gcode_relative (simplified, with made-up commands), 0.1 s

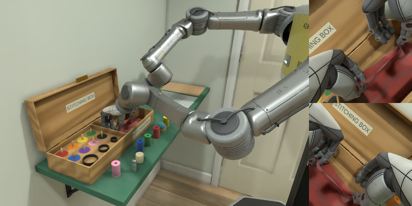R 748 -15 57, 17 0 -98, 98 -4 17, 21, tips 16 34 134, 25 71 135, 7 70 135, -11 70 131. L 770 111 30, 6 -3 -100, -89 45 -7, 0, tips 18 -48 132, 24 -63 135, 6 -59 135, -11 -58 131. Base. Camera 490 875 498, 14 -91 -39, -99 -17 3

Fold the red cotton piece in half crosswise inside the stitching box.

T1 G91 G1 X2.1 Y4.4 Z3.1 A0.1 B-1.7 C0.5 S16.4
T1 M100 (thumb) 0.2 1.1 -0.1
T1 M100 (index) 0.0 -2.0 0.0
T1 M100 (middle) 0.1 -1.0 0.0
T1 M100 (ring) 0.0 -1.8 0.0
